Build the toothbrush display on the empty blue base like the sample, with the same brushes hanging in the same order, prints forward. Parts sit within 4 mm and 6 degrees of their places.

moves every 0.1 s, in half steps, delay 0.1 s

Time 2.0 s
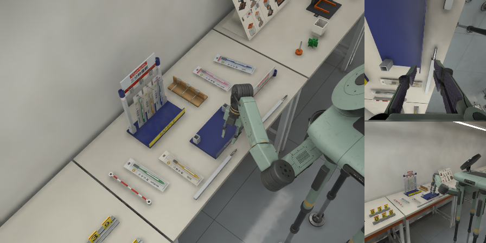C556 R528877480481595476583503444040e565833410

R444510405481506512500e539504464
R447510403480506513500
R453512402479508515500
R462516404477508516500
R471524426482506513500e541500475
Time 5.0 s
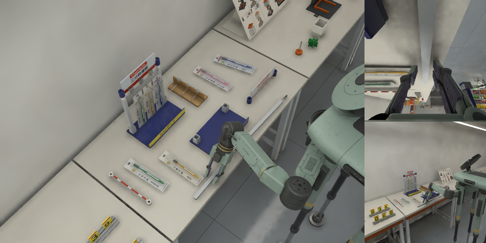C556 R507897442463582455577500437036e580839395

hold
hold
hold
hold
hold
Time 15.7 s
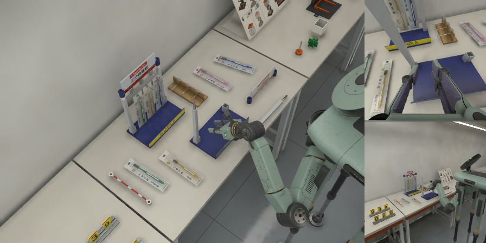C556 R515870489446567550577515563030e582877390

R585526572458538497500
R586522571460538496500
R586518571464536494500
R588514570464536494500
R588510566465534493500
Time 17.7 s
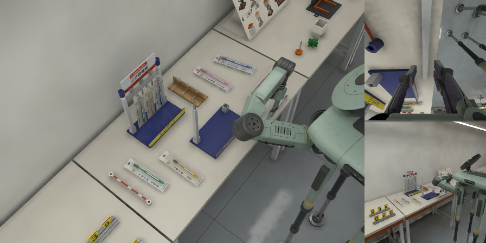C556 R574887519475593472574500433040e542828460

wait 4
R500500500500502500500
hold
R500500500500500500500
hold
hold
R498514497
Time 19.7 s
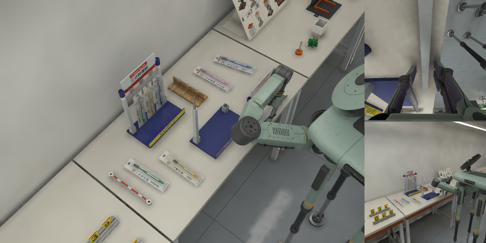C556 R573897518474593472574500432040e540832459

hold
hold
hold
hold
hold
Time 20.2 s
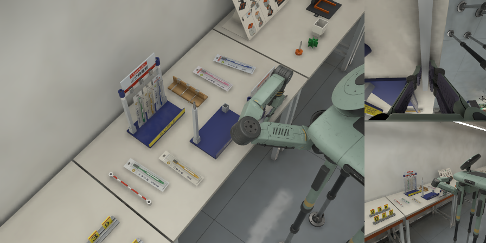C556 R573898518474593472574500432016e540832459

hold
hold
hold
hold
hold
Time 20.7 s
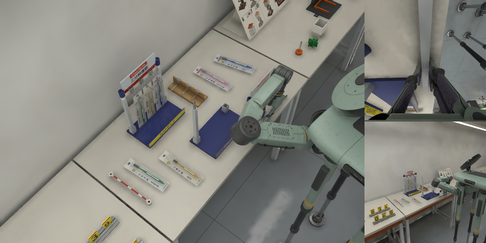C556 R573898518474593472574500432015e540832459

R500484500
R500468500
R504456502503500501500
R507456503508502502500
R509476506511502503500
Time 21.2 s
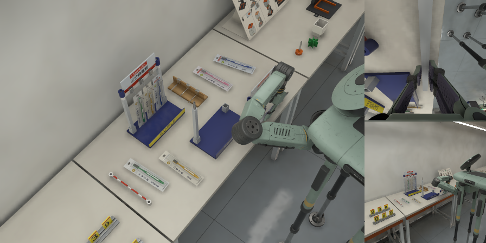C556 R573891518474593474573502432015e541830457

R510500505511502503500
R508508505
R502502503503502501500
hold
R500500500
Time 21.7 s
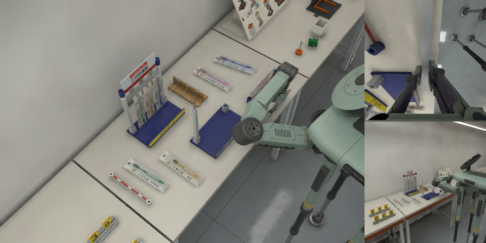C556 R575890519472594480572507431015e542830456

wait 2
B499501501
B497505503
B494511505
B490518508
B487524511
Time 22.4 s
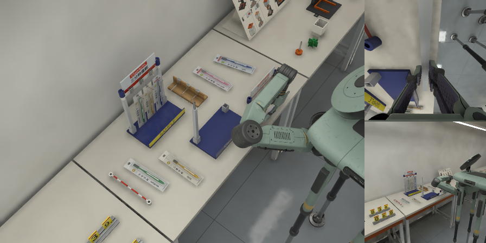C556 R573890515472594480573507432015e541830453

B484528513
B481533516
B479536517
B477539519
B476541519
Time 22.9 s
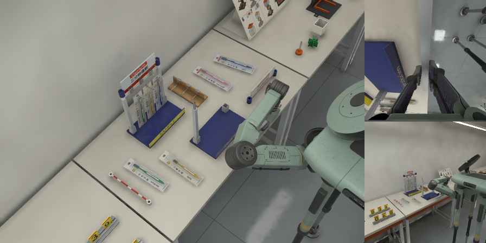C556 R561890492473594479576507436015e533830430

B476543521
B476541520
B476540520
B477539519
B479538518
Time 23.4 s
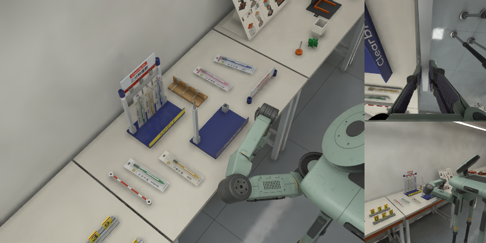C556 R548890461475594477581507442015e525830396

B481535516
B483530514
B485524512
B488520510
B492514507
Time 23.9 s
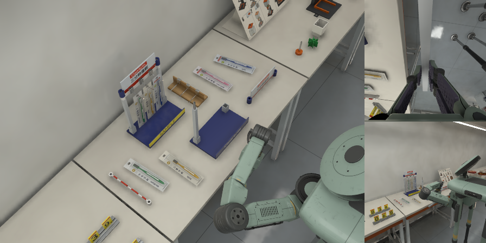C556 R540890437476594476584507446015e520830370

B496508504
hold
hold
R499488522509494504500
R498474543522486510500
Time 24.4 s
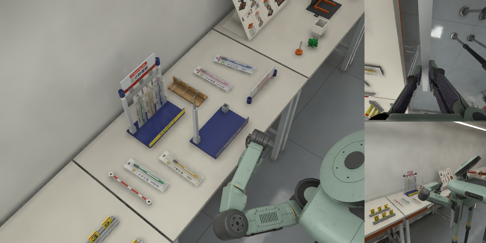C556 R538890433476594476585508447015e519830364

R498462565534480514500
R497454582543476516500
R495452588545474517500e493494528
R494450589547472516500e484508536
R494452589547474516500e487504536
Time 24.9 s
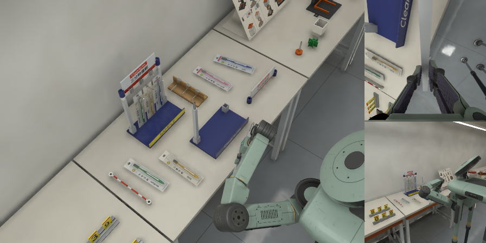C556 R537879452466594502590533473015e520825368

R494452589550474516500e483510545
R494452586550474516500e486506546
R492454582549474514500e494494544
R493456584549476514500e489504551
R493458587552476512500e489508558
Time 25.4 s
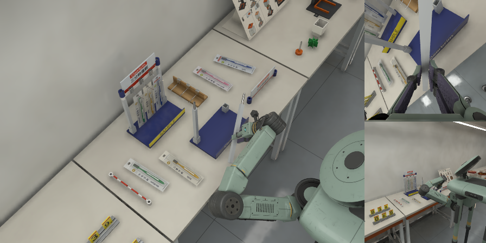C556 R535866475450581531586548514015e516826380

R490464591553476510500e495504560
R488466594551476506500e490518575
R491468600550476502500e490522583
R491474604551476499500e499512583
R491476604550476497500e507508580
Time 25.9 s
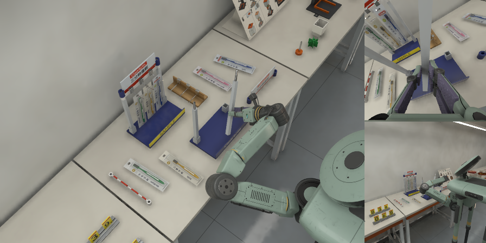C556 R533857498437561549577539551015e514829399

R490480602549478496500
R489486601547480492500
R492492594544482492500
R495506564530488496500
R497520530513496499500
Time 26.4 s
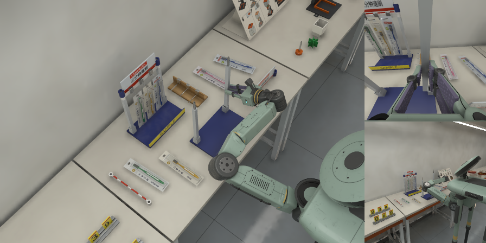C556 R531853525429541557565506576015e517833421

R497520511506500499500
R499512506502500499500
hold
R500502500
hold
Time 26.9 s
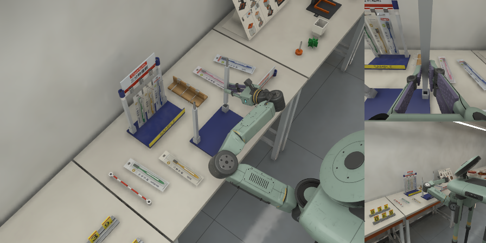C556 R531856530428538559563500577015e517836424

hold
hold
hold
hold
R499498498
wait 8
R500502500
R500508500501500502500
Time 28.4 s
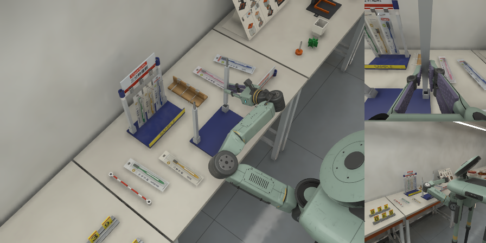C556 R530856529428538559563500577015e517836424

R501512502
R501512502
R501510502
R501510502
R501510502
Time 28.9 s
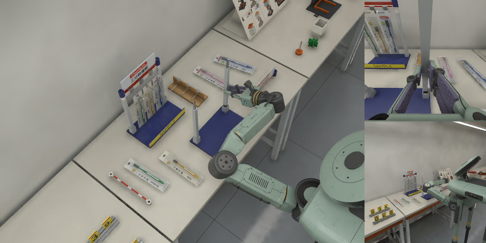C556 R530859530428537559563500577015e516837424

R501512502
R500512500
R500512500
R500510500
R500510500
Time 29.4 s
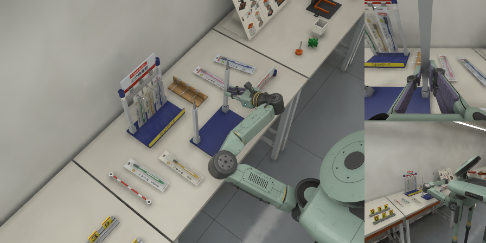C556 R531862530428537559563500577015e516839425

R500510500
R500510500
R500510500
R500510500
R500510500
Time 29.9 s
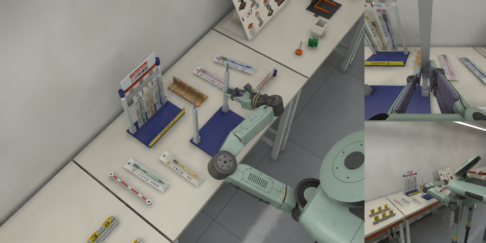C556 R531865530428537559563500577015e516840425

R500510500
R500510500
R500510500
R500510500
R499510498
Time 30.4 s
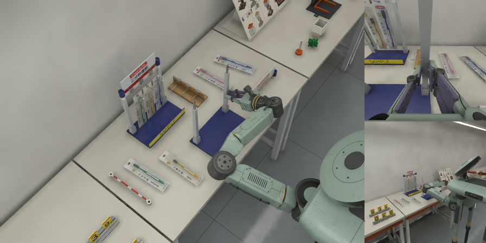C556 R531867530428537559563500577015e515841426

R499510498
R500512500
R500512500
R502510499
R502508499
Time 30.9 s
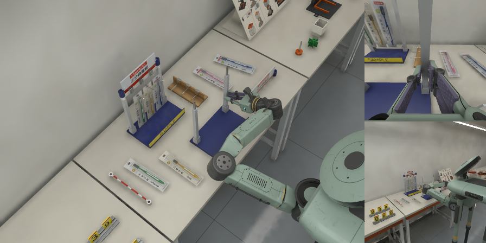C556 R531870530428537559563500577015e515843426

R500510500
R500510500
hold
hold
R498506501499502498515
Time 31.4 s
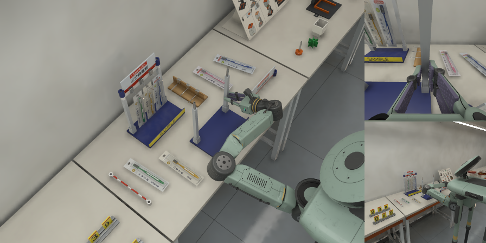C556 R531872530428536559563500577015e515843426

R498504501
hold
hold
hold
hold
